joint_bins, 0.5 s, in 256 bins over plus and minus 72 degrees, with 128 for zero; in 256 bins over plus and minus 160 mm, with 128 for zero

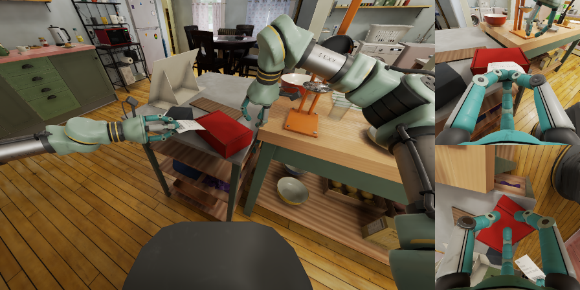R joints 104 28 -79 91 -135 128 66, 555 -136 1003, 21 -2 -98, -64 75 -15, 29, tips 0 -23 147, 19 11 147, -20 11 146. L joints 103 67 -111 118 -13 13 -143, 521 149 995, 46 -86 -20, -69 -50 53, 0, tips 0 8 146, 6 -2 146, -7 -4 147. Torso joints 241. Base. Head 0 42. Camera 109 1 1283, 74 0 -67, 0 -100 0

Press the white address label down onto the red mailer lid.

128 128 129 129 128 128 130 53 128 128 128 128 128 128 128 128 128 120 96 136 107 130 119 135 0 128 128 128 128 128 129 128 128 128 128 128 128 128 128 128
